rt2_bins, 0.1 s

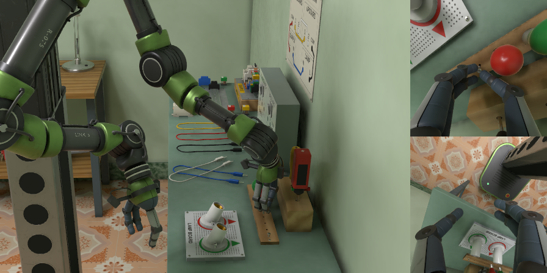R 161 -244 115, 0 0 -100, -57 82 0, 56, tips 0 -37 145, 12 36 146, -12 36 147. L 496 -24 49, -3 -3 -100, 62 78 -4, 2, tips 0 10 146, 12 -10 147, -12 -8 146. Base. Camera 227 -1395 906, 6 91 -42, 100 -6 1

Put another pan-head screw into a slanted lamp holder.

0 128 128 128 128 128 128 141 128 128 128 128 128 128 128 128 128 128 128 128 128 128 128 255 128 128 128 128 128 128 128 128 128 128 128 128
